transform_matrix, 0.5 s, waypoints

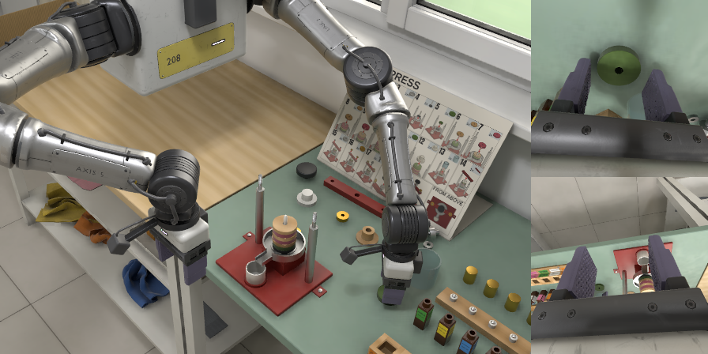R 471 -341 246, 0 0 -100, -100 0 0, 60. L 644 50 34, 0 1 -100, -65 76 0, 60. Base. Camera 1067 -728 994, -56 54 -63, 68 73 2
right matrix: 0.002 -1.000 -0.001 0.471 -1.000 -0.002 -0.002 -0.341 0.002 0.001 -1.000 0.246; gripper: 0.060
left matrix: -0.763 -0.646 0.003 0.644 -0.646 0.763 0.005 0.050 -0.005 0.002 -1.000 0.034; gripper: 0.060
base: 0.000 0.000 0.000

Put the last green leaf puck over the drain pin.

right matrix: 0.002 -1.000 -0.001 0.471 -1.000 -0.002 -0.002 -0.341 0.002 0.001 -1.000 0.247
left matrix: -0.769 -0.639 0.003 0.643 -0.639 0.769 0.005 0.049 -0.005 0.002 -1.000 0.014
